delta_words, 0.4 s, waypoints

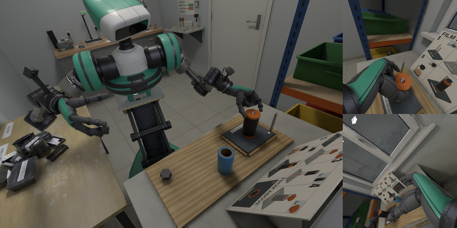R -227 247 383, 97 12 20, 17 24 -96, 96, tips 15 -12 123, 21 106 124, 4 106 125, -13 107 122, -28 104 102. L 281 440 545, 24 71 -66, -94 0 -34, 43, tips 15 -7 125, 15 -86 125, 6 -44 74, -10 -40 65, -21 -39 59. Camera 591, -8 60 80, 99 13 0

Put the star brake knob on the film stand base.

R right 0 L left 14 up 30 away 18 cw 1 close 2t500499500i500501500m500500500r500500501l500500501
